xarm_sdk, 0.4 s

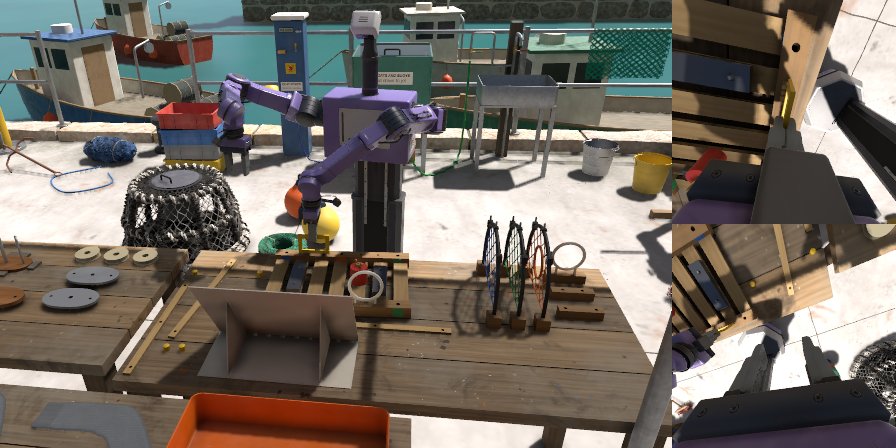R 487 -353 345, 0 0 -100, -1 -100 0, 50. L 464 -99 109, 0 -1 -100, -98 -21 1, 5. Base. Camera 2028 508 1033, -84 -28 -46, -30 95 -2
right.set_servo_cartesian([487.5, -353.0, 345.4, -179.7, 0.0, -0.6])
right.set_gripper_position(451)
left.set_servo_cartesian([463.6, -98.9, 108.7, 179.7, -0.3, -78.1])
left.set_gripper_position(44)
base.move(0.0, 0.0, 0.0)

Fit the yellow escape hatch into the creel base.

right.set_servo_cartesian([487.9, -353.1, 345.2, -179.7, 0.0, -0.6])
left.set_servo_cartesian([462.7, -99.2, 107.5, 179.8, 0.2, -78.1])
left.set_gripper_position(342)
